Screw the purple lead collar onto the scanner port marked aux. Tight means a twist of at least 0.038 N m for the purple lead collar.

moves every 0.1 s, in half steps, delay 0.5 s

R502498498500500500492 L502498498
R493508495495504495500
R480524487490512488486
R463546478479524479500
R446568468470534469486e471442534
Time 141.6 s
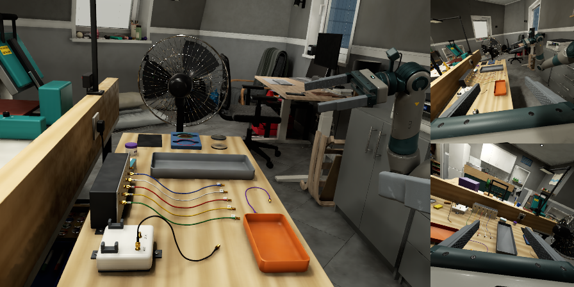C519 R572543482403526502495477597128e662605495 L564536328487528595599498514128e593596242

R437580464463540464500e457418542
R435588462461544462491e431418530
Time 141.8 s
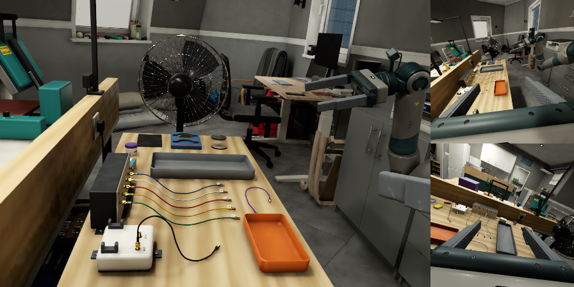C519 R571543482404526502496477597120e662605496 L564536328487528595599498514128e593596242

R441586463460546460500e410422519
R445580465460546460492e400424507
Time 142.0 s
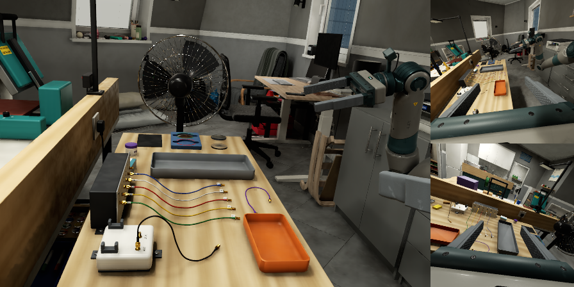C519 R569547481405531505499482598106e660603497 L564536328487528595599498514128e593596242

R454572467458546457500e399426499
R460566470458546457491e401434489
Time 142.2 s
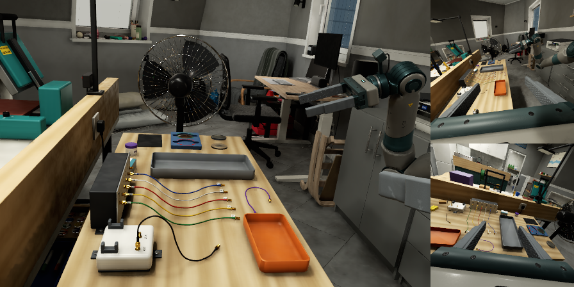C519 R563553478410541511509492599092e657597500 L564536328487528595599498514128e593596242

R466560471458546457500e404446480
R468556469460544458492e414444481
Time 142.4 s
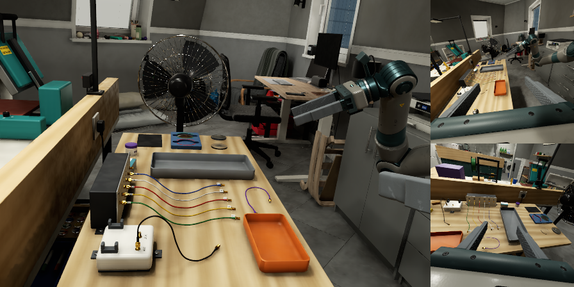C519 R558560475417552517521501598083e651591502 L564536328487528595599498514128e593596242

R468554469460544460500e426440483
R469552467460544460492e434438484
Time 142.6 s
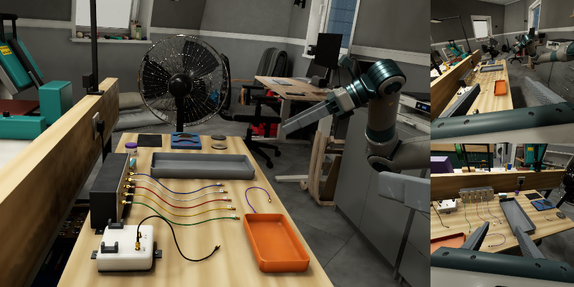C519 R553567472426564521534510593075e642585502 L564536328487528595599498514128e593596242

R469552467460546460500e438448481
R469550465458546459492e441460475
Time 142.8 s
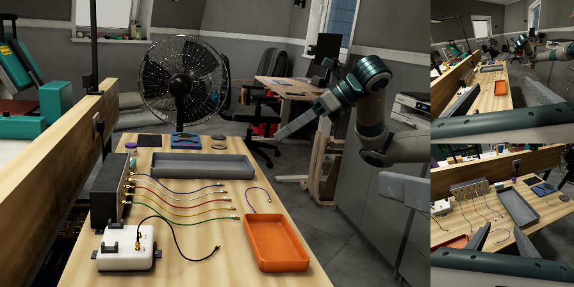C519 R550572470437575521548516587066e635580501 L564536328487528595599498514128e593596242

R467550463458546459500e442472469
R467550461458544459492e444476467
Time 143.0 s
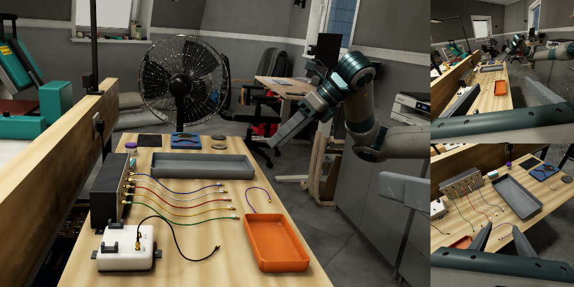C519 R547577468449584519560519578058e628575500 L564536328487528595599498514128e593596242

R467548461459544462500e452476471
R471548461461542464500e459474476
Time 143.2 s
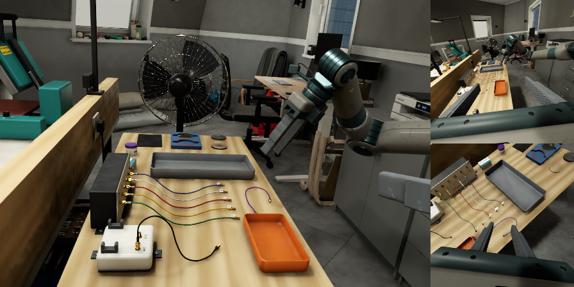C519 R544581465461591515572519567050e623571498 L564536328487528595599498514128e593596242

R477546462466538469500e466474481
R483548463474530474500e476484484
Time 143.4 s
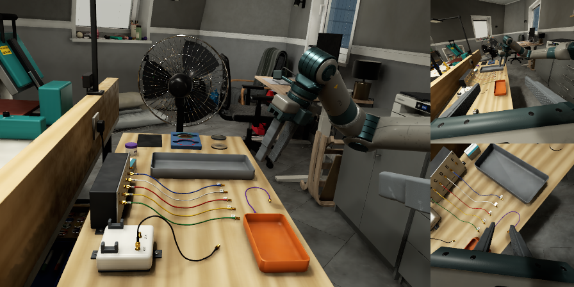C519 R542586462474596508582518555042e618568496 L564536328487528595599498514128e593596242

R493548465481524481500e485492490
R501550466486516486500e496496497
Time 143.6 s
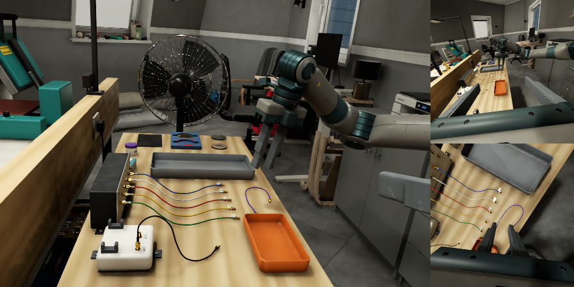C519 R539590459486599499590514542034e614566494 L564536328487528595599498514128e593596242

R507546469489512490500e502496502
R508540475493508495500e502500502
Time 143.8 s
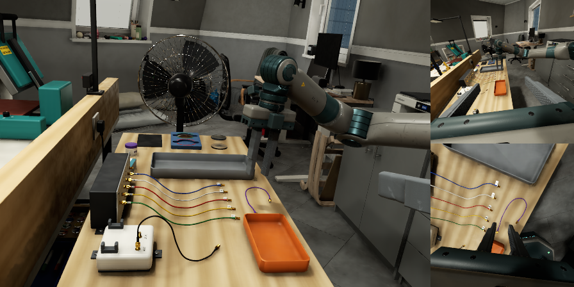C519 R536594456495599489595508530034e611564492 L564536328487528595599498514128e593596242

R507526481e504502503
R506514489
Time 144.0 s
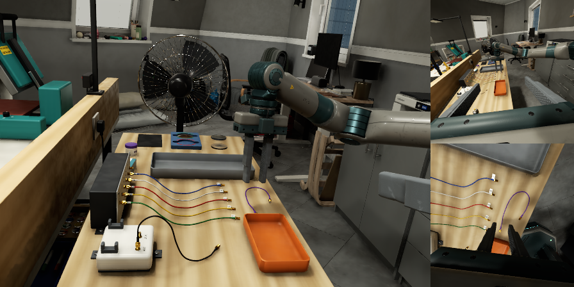C519 R535598453500599483597503523034e610563491 L564536328487528595599498514128e593596242

hold
hold
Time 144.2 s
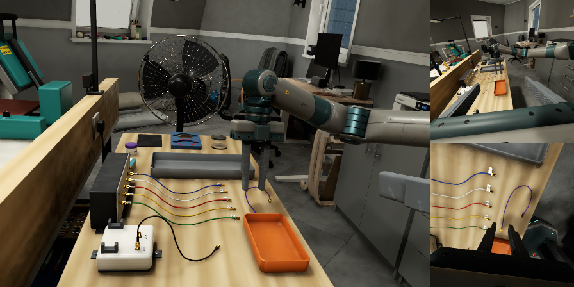C519 R535603451503598480598501519034e610562491 L564536328487528595599498514128e593596242

hold
hold
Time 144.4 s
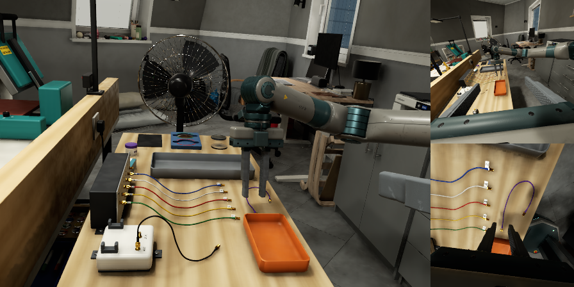C519 R536606449504598479598500517034e610562492 L564536328487528595599498514128e593596242

hold
R502496498
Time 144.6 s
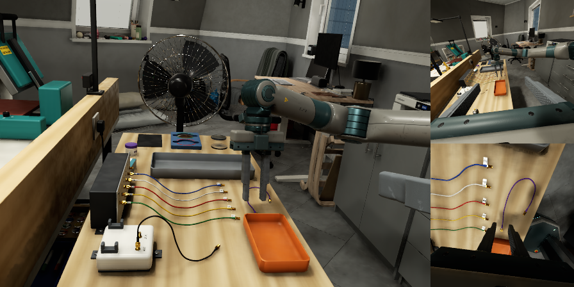C519 R536606448504598478599500517034e611562492 L564536328487528595599498514128e593596242

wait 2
R504508488500500500486
R505518479498498500484
R506526475
R506524475
R507520481
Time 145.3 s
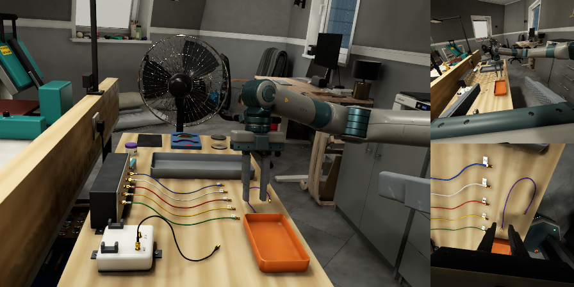C519 R536606448504598478599500517034e611562492 L564536328487528595599498514128e593596242

R506516485
R506514489
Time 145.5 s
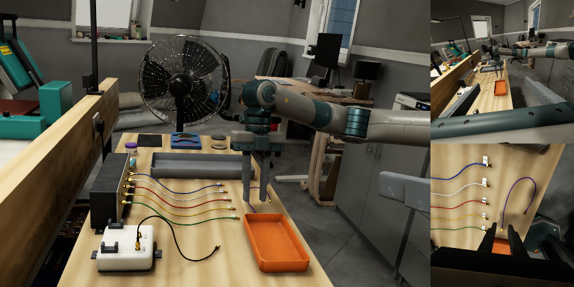C519 R536607447504597478598500517018e611563492 L564536328487528595599498514128e593596242

R503512490
hold
